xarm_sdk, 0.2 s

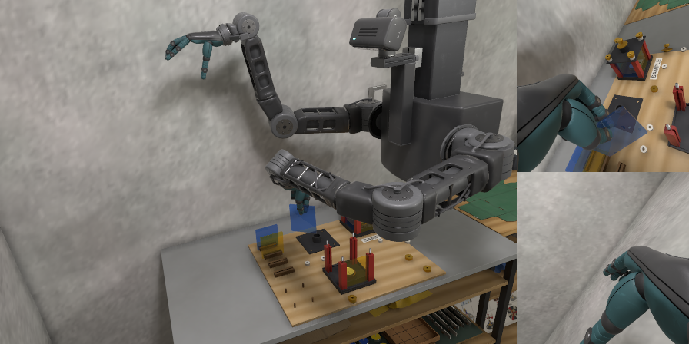R 666 -286 709, 59 -5 -80, 80 -7 59, 96, tips 15 -12 123, 21 106 124, 4 106 125, -13 107 122. L 405 -77 240, 1 0 -100, 68 74 0, 0, tips 15 -39 124, 23 -53 125, 6 -53 125, -10 -42 56. Base. Camera 808 879 830, -25 -88 -39, -94 31 -10
right.set_servo_cartesian([666.0, -286.1, 709.3, 143.6, 0.3, 85.1])
right.set_gripper_position(850)
right.move_thumb(14.9, -12.0, 123.1)
right.move_index(21.1, 105.7, 124.2)
right.move_middle(3.9, 106.3, 125.3)
right.move_ring(-12.6, 106.7, 121.6)
left.set_servo_cartesian([404.6, -76.7, 239.9, 179.8, 0.2, 137.4])
left.set_gripper_position(0)
left.move_thumb(15.0, -39.5, 123.8)
left.move_index(23.3, -53.1, 125.3)
left.move_middle(6.3, -52.8, 125.1)
left.move_ring(-9.9, -42.3, 55.7)
base.move(0.0, 0.0, 0.0)

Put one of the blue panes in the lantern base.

right.set_servo_cartesian([666.1, -286.1, 709.2, 143.6, 0.3, 85.1])
left.set_servo_cartesian([378.6, -57.3, 240.0, 180.0, 0.2, 128.4])
left.move_thumb(16.3, -52.2, 119.2)
left.move_index(21.8, -46.1, 122.6)
left.move_middle(5.8, -47.2, 122.5)
left.move_ring(-9.9, -42.3, 55.6)
base.move(-0.2, 0.0, 0.0)
